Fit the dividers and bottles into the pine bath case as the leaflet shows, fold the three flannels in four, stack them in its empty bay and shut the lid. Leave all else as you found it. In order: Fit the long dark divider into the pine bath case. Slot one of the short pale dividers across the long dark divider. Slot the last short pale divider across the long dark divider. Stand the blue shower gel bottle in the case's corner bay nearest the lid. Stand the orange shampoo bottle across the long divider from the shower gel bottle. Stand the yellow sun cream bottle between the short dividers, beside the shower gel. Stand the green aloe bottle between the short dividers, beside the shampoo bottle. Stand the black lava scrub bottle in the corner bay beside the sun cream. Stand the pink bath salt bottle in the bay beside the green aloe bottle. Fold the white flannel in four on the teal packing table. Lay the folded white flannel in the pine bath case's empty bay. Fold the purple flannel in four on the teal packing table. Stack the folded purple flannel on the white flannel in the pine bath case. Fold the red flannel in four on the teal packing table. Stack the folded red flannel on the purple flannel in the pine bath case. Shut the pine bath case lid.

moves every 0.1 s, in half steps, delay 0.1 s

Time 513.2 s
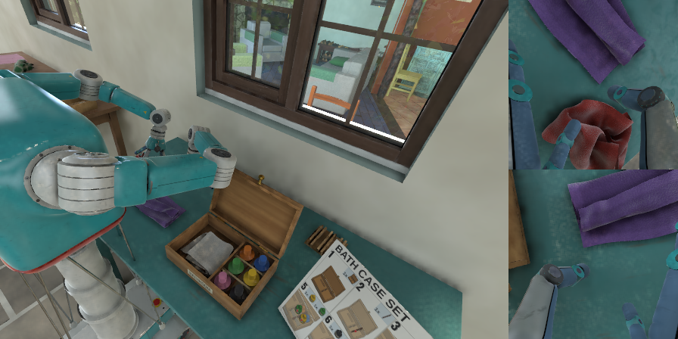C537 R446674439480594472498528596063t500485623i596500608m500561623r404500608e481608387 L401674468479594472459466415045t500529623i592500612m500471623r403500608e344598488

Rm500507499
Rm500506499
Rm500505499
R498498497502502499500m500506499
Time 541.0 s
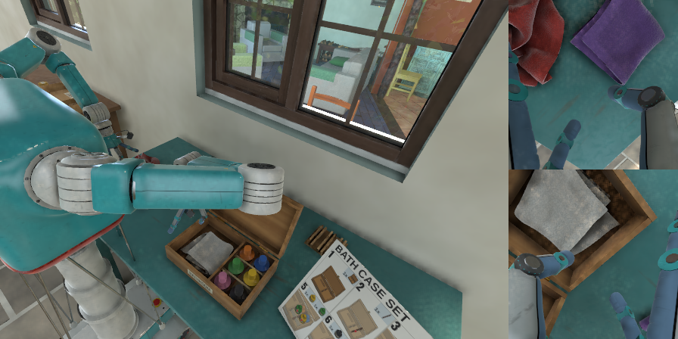C537 R461665390500600499419500559058t500465623i595500610m500536623r405500610e508584342 L368668460518597487580478444045t500529623i595500610m500471623r404500608e311568494

hold
hold
hold
hold
R494498502t500504500m500496500 L498496501
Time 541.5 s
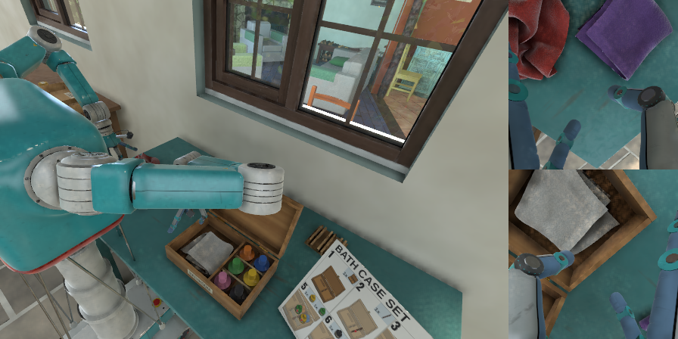C537 R461665390500600500419500559058t500465623i595500610m500536623r405500610e508584342 L367668461515598490581482444045t500529623i595500610m500471623r404500608e312567494

R489498506 L498496504501498502500
R482498513t500501500m500499500 L497496510502494503500
R474498522t500506498i501500499m500491498r499500499 L495494514501492504500
R464498529t500501500i502500498m500498500r498500498 L494492522501490504500
